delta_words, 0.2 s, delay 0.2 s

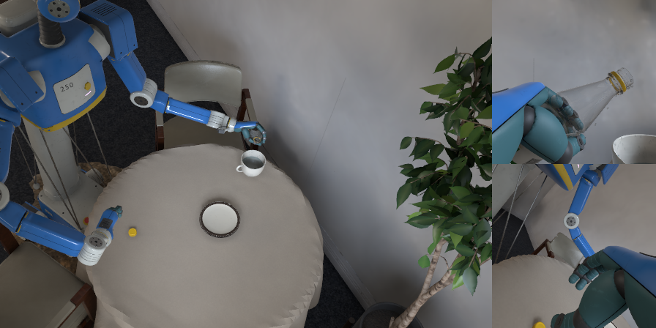R -263 1527 899, 10 91 41, 21 -42 88, 51, tips 15 14 124, 21 80 125, 4 80 125. L 280 1589 1387, 66 51 -55, -74 55 -39, 0, tips 14 -38 119, 21 -56 121, 5 -49 118. Base. Camera 2402, 10 78 62, 99 -13 0

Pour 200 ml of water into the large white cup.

R right 0 close 1t500500500m500501500 L left 15 up 20 away 1 tipnear 11 cw 1 tipleft 1t508458474i498526488m500502499 B500500500
